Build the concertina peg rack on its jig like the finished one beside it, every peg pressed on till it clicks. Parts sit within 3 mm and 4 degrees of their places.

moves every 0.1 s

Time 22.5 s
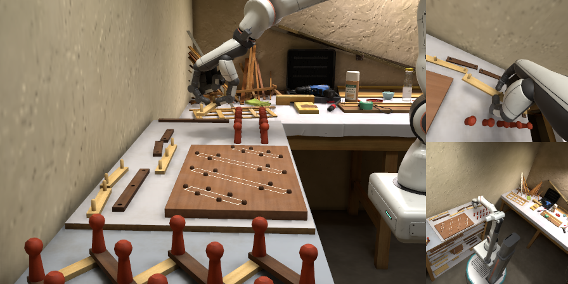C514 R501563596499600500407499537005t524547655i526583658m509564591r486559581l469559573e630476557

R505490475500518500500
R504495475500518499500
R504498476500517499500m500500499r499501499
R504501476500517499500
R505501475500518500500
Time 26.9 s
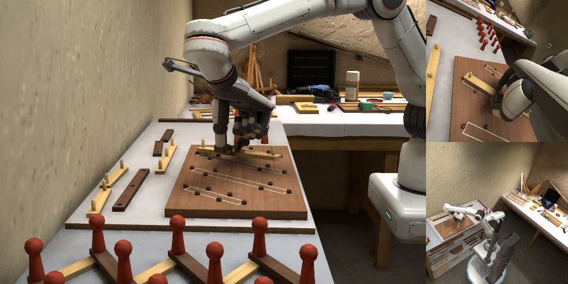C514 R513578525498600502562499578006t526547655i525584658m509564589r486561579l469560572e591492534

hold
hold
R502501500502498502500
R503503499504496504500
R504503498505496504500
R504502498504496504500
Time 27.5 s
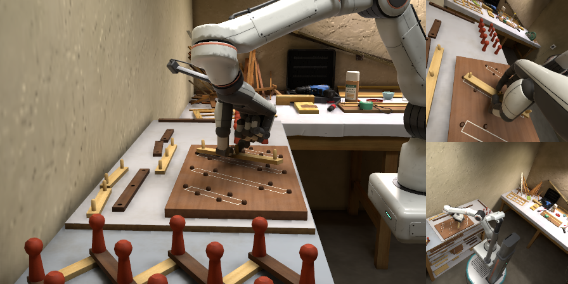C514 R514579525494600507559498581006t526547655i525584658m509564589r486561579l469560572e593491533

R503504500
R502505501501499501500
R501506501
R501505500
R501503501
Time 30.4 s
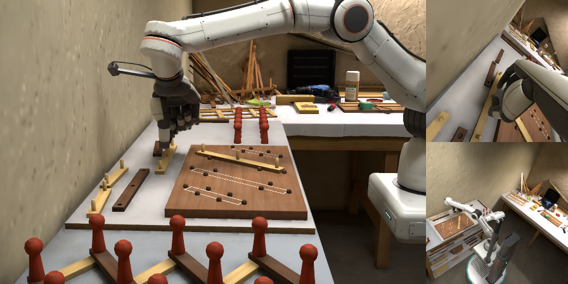C514 R473580546501600499507501600014t524542655i524592656m509561605r486557594l469555585e575504538

R501499500
R501499500500500500500
hold
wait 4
R502505501500499500500t500505499i500495500
R502510500
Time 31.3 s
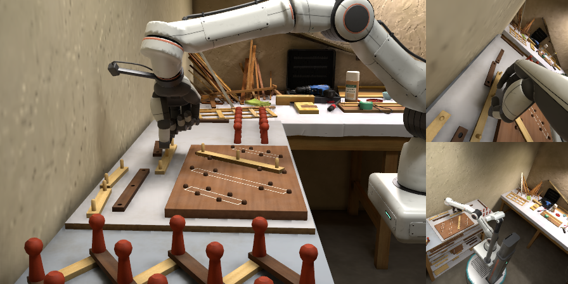C514 R473580545501600500506500600013t524542655i524592656m509561605r486557594l469555585e575504538

R501512500i501495500
R501510500500500501500t500502500i500497500
R501505501t501501499i501496498m500500499r500500499l501500499
Rt500498500i500499500m499500500r500499500l501500500
Rt500500499i500497499r500500499
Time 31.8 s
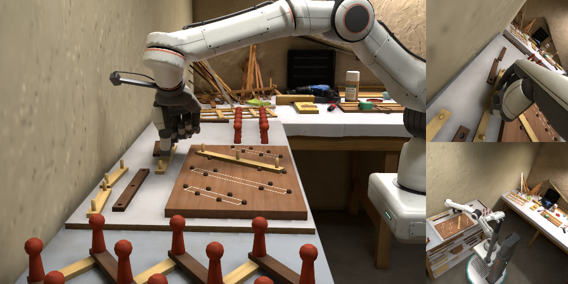C514 R473585545500600500506500600006t525546654i525586656m509561605r486557594l470555584e575504538

Rt500506498i501494498m500500497r500501497l500501497
Rt500504501i500498501m500501501r500501500l500500501
Rt500504501i500497501m500501501r500500501l500500501
R501500501t500502502i500497502
R501501501t500503500
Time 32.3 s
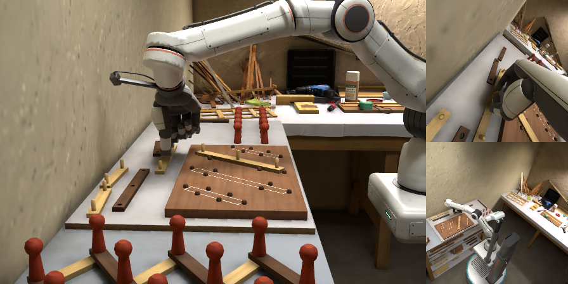C514 R473585545500600500506500600000t525551655i526581657m509562605r486557594l470556585e575504538

Rt500503500i501495500
R501500501t500504500i501494500
R501500500t500500499i500498499
R501501500t500502498i500497497m500500498r500500498l501500498
Rt501505497i501495496m500500495r500500496l501501496
Rr500500496
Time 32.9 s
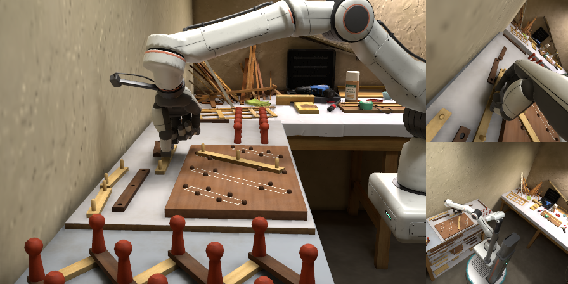C514 R473586545500600500506500600000t525553654i526578656m509562603r486557592l470556583e575504538

Rt501506498i501495498m500500495r500500496l501501496
Rm500500496r500500496l501501497
R501498501m500500496r500500496l501501497
R501493501m500500496r500501496l500501497
R501487501i501494497m500500496r500501496l500500497
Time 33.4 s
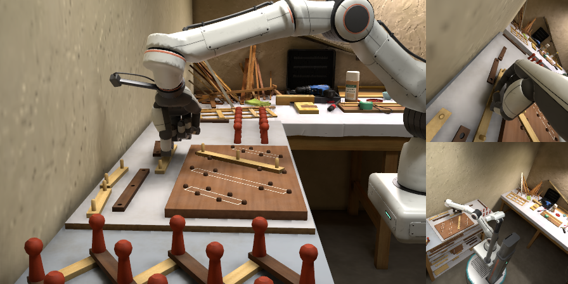C514 R473585545500600500506500600000t525554654i527578656m509562596r486557586l470557577e575504538

R501480501m500500496r500501496l500500497
R503478499500499500500m500500496r499501496l500501497
R510480489501494500500
R519482477501488500500m500501497r499502498l500501498
R527481468501484500500
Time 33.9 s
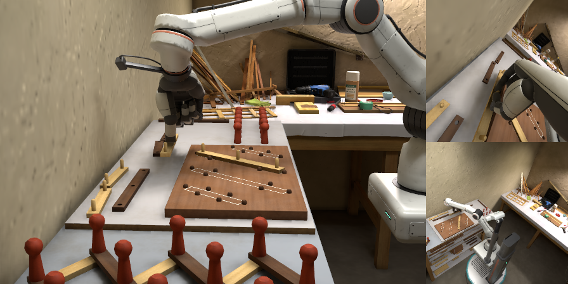C514 R477575540500600500497500600000t525554654i527578656m509562591r486559581l469559573e582498537

R530480463501482501500
R530480462502482501500m500501499r500502499l500501499
R531481463501481500500
R531489462501481500500
R531500463501481500500
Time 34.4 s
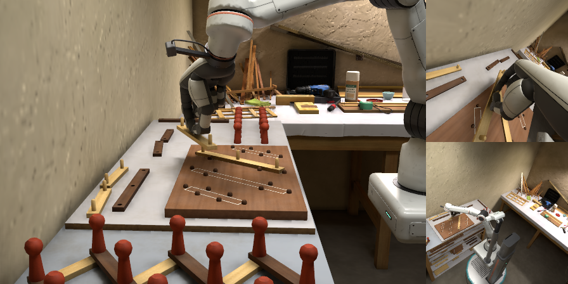C514 R493566520498600503462496593000t525554654i527578656m509564589r486561580l469560572e603485535

R531510462501481500500
R531515463500481500500
R531518463500481500500
R529516466500483500500
R524513472500486500500
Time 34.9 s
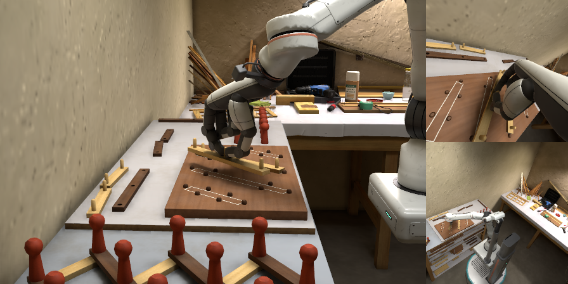C514 R510574499496600505432493573000t525554654i527578656m509564589r486561580l469560572e616480536

R517509481499490500500
R508504491499494500500
R502500498
hold
hold
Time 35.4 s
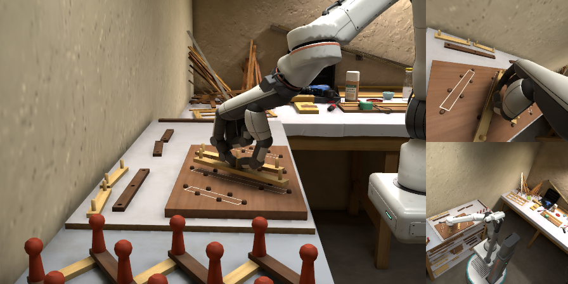C514 R514577494495600505425493566000t525554654i527578656m509564589r486561580l469560572e619479536

hold
R501499501
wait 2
R500501502500498500500
R500503502500497500500
R500503502499496500500
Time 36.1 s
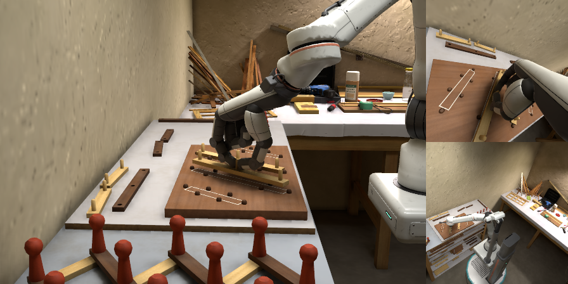C514 R514578494495600505424494564000t525554654i527578656m509564589r486561580l469560572e619479537

R500503502499496500500
R500504502
R501506501
R501506500
R501505501
